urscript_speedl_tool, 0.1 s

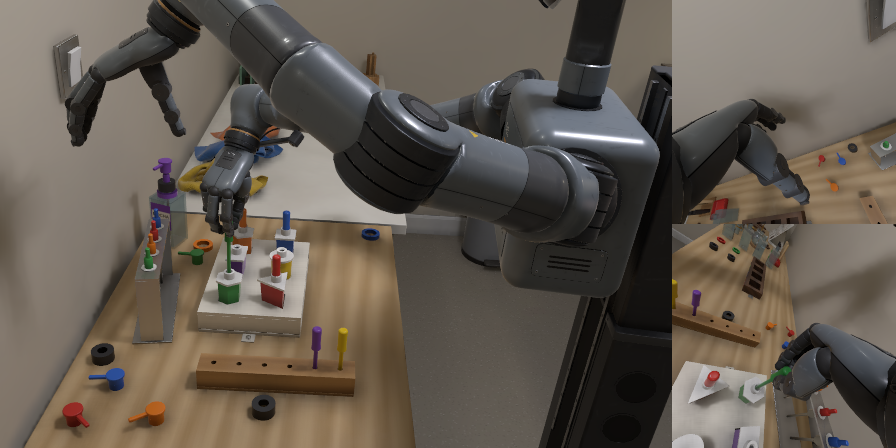R -157 562 1033, -3 100 -2, -41 -3 -91, 7, tips 17 34 123, 24 58 125, 6 57 124, -14 43 56. L -247 302 805, 0 100 0, 98 0 20, 96, tips 17 13 122, 29 -106 123, 6 -107 125, -18 -107 121. Base. Camera 764, 3 47 88, 100 -6 0

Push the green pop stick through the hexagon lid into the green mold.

speedl(in_tool([0.000, -0.001, 0.057, 0.00, 0.00, 0.00]), a=5) # right
rq_move(255) # right
set_thumb([0.000, 0.000, 0.000]) # right
set_index([0.000, 0.000, 0.000]) # right
set_middle([0.000, 0.000, 0.000]) # right
set_ring([0.000, 0.000, 0.000]) # right
speedl(in_tool([0.000, 0.000, 0.000, 0.00, 0.00, 0.00]), a=5) # left
rq_move(0) # left
set_thumb([0.000, 0.000, 0.000]) # left
set_index([0.000, 0.000, 0.000]) # left
set_middle([0.000, 0.000, 0.000]) # left
set_ring([0.000, 0.000, 0.000]) # left
set_base([0.000, 0.000, 0.00])
